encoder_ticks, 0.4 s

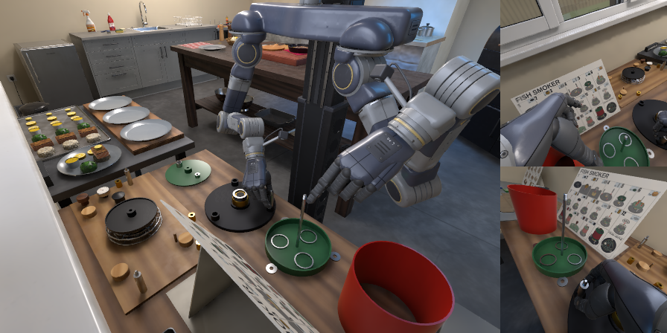R joints 45 15 -106 111 8 -63 45, 289 121 43, -19 36 -92, 87 50 2, 7, tips 16 32 124, 15 64 125, 7 45 63, -10 43 56, -22 42 51. L joints 74 50 -27 109 78 -115 7, 372 352 282, -5 -37 -93, -99 13 0, 72, tips 15 12 123, 15 -106 124, 6 -44 75, -10 -40 66, -21 -39 60. Torso joints 590. Base. Camera 741 526 582, -56 -61 -56, -74 67 0
2561,2219,838,3314,2142,1333,2556,7,16,32,124,15,64,125,7,45,63,-10,43,56,-22,42,51,2893,2618,1746,3289,2936,738,2129,72,15,12,123,15,-106,124,6,-44,75,-10,-40,66,-21,-39,60,590,0,0,2048

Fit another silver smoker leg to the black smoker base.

2549,2208,858,3318,2142,1322,2545,13,15,27,124,15,67,125,7,44,69,-10,41,62,-21,40,57,2893,2619,1747,3289,2937,737,2130,72,15,12,123,15,-106,124,6,-43,75,-10,-40,66,-22,-39,60,589,0,0,2048
